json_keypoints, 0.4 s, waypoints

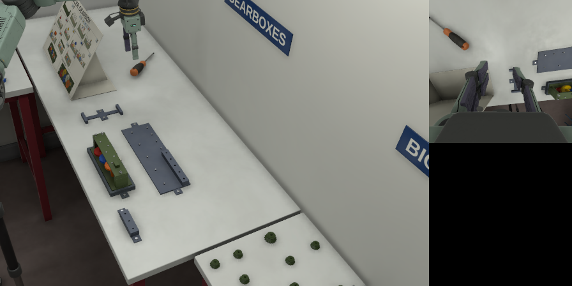R 743 -108 1007, 5 -3 -100, -52 -85 0, 50. Base. Camera -321 -1193 1921, 63 41 -66, 61 -79 9
{"arm": {"points": [736.1, -104.1, 1127.1, 760.8, -78.2, 1007.3, 724.3, -137.9, 1007.4]}, "base": [0.0, 0.0, 0.000]}

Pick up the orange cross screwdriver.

{"arm": {"points": [805.9, -45.9, 1110.0, 818.7, -12.4, 990.3, 811.8, -82.1, 990.5]}, "base": [-0.1, 0.0, 0.000]}
